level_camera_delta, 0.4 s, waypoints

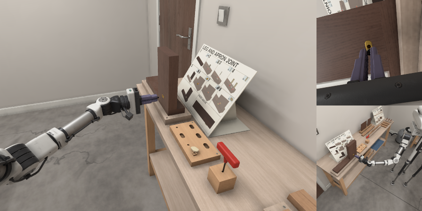R -23 418 760, 96 0 29, 0 100 0, 7. Base. Camera 507, -1 52 86, 100 2 0

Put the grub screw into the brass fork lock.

R506499502500500500493
